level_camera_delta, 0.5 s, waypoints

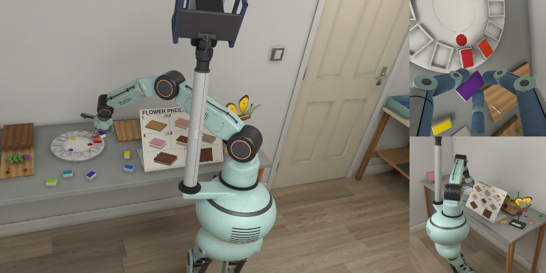R -404 1001 1527, -23 86 46, 47 -32 82, 24, tips 0 -22 147, 14 8 144, -19 12 147. Base. Camera 1113, 7 54 84, 99 -12 0

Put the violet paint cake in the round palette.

R441544433499489509485t500505498i500500500m504492498 B500500500
